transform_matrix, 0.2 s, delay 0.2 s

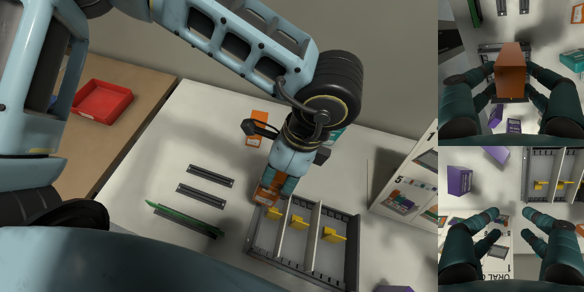R 342 -335 1155, 0 0 -100, 0 100 0, 30, tips 19 -23 131, 19 23 131, -19 23 131, -19 -23 131. L 327 -20 1103, 0 1 -100, 100 -8 0, 34, tips 19 24 130, 19 -26 131, -19 -26 131, -19 24 131. Base. Head 22 57. Camera 118 24 1485, 50 20 -84, 37 -93 0
right matrix: -1.000 0.000 0.000 0.342 0.000 1.000 0.001 -0.335 0.000 0.001 -1.000 1.155; gripper: 0.030; thumb: 0.019 -0.023 0.131; index: 0.019 0.023 0.131; middle: -0.019 0.023 0.131; ring: -0.019 -0.023 0.131
left matrix: 0.080 0.997 -0.003 0.327 0.997 -0.080 0.013 -0.020 0.013 -0.004 -1.000 1.103; gripper: 0.034; thumb: 0.019 0.024 0.130; index: 0.019 -0.026 0.131; middle: -0.019 -0.026 0.131; ring: -0.019 0.024 0.131
base: 0.000 0.000 0.000
head: 0.378 0.994

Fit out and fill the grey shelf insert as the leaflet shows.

right matrix: -1.000 0.000 0.001 0.342 0.000 1.000 0.002 -0.335 -0.001 0.002 -1.000 1.155
left matrix: 0.010 1.000 -0.009 0.278 1.000 -0.010 0.003 -0.061 0.003 -0.009 -1.000 1.080; gripper: 0.019; thumb: 0.019 0.012 0.127; index: 0.019 -0.007 0.125; middle: -0.019 -0.008 0.125; ring: -0.019 0.007 0.125
